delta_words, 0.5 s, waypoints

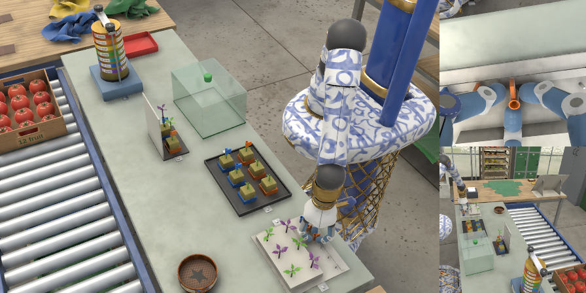R 268 1082 751, -1 100 0, -21 0 -98, 15, tips 0 -16 146, 14 8 146, -14 8 147. Base. Camera 1105, 0 70 72, 100 0 0

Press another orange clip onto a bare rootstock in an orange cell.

R right 0 tipaway 0 close 10t500505500i496498500m506496500
